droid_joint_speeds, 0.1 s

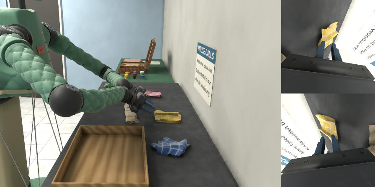R joints 67 45 -95 116 5 -57 1, 786 -88 916, 82 25 -52, -54 0 -84, 22. L joints 48 34 -73 114 3 -65 -15, 786 -2 915, 83 -24 -51, 53 0 85, 22. Torso joints 755. Base. Camera 720 -1458 1431, 0 96 -29, 100 1 2

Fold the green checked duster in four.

[0.10, 0.00, -0.02, 0.04, 0.28, -0.06, -0.11, 0.80, 0.06, 0.06, 0.02, 0.07, 0.26, -0.09, -0.07, 0.80, 0.004, 0.000, 0.000, 0.00]
